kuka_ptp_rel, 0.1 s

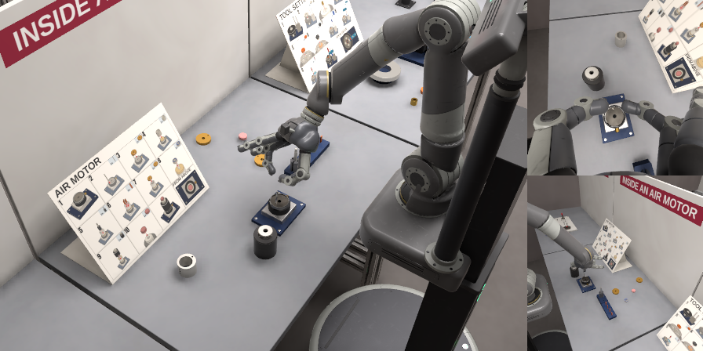R joints 11 2 7 142 46 56 -52, 418 154 170, 15 64 -75, 97 -24 0, 19, tips 0 -22 158, 30 124 157, 0 20 160, -30 123 158. Torso joints 750. Base. Camera -190 1100 1311, 40 -58 -71, -82 -57 1

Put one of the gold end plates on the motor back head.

PTP_REL {A1 -1.46, A2 -1.00, A3 1.39, A4 -1.28, A5 -5.53, A6 -1.98, A7 8.55}
GRIP(19.6)
